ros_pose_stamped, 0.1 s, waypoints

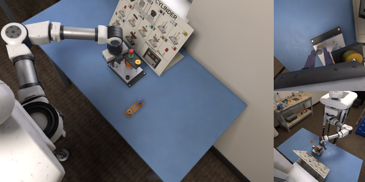R 667 129 57, 1 0 -100, 98 -20 1, 26. Base. Camera 304 -289 1021, 32 23 -92, 72 -69 8
pose: {position: {x: 0.6667, y: 0.1289, z: 0.0571}, orientation: {x: 0.775, y: 0.632, z: 0.002, w: 0.003}}
gripper: {position: 0.0263}
base: {forward: 0.0000, left: 0.0000, turn_left: 0.000}

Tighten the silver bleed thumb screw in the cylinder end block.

pose: {position: {x: 0.6664, y: 0.1290, z: 0.0582}, orientation: {x: 0.686, y: 0.728, z: 0.002, w: 0.002}}
base: {forward: 0.0001, left: -0.0002, turn_left: 0.000}
